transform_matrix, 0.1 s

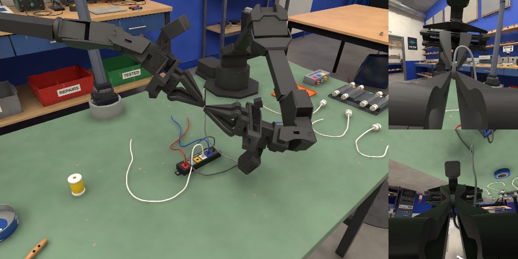R 396 94 996, 58 59 -56, -75 65 -10, 5. L 410 107 973, -66 -72 24, -75 66 -8, 5. Camera 816 -196 1268, -69 46 -56, 54 84 1
right matrix: -0.304 -0.752 0.585 0.396 -0.475 0.652 0.591 0.094 -0.826 -0.098 -0.555 0.996; gripper: 0.005
left matrix: 0.098 -0.749 -0.656 0.410 0.231 0.658 -0.717 0.107 0.968 -0.081 0.237 0.973; gripper: 0.005

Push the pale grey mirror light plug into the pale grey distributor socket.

right matrix: -0.304 -0.752 0.585 0.397 -0.475 0.652 0.591 0.094 -0.826 -0.098 -0.555 0.996; gripper: 0.000
left matrix: 0.104 -0.747 -0.656 0.410 0.227 0.660 -0.716 0.107 0.968 -0.074 0.239 0.973; gripper: 0.020
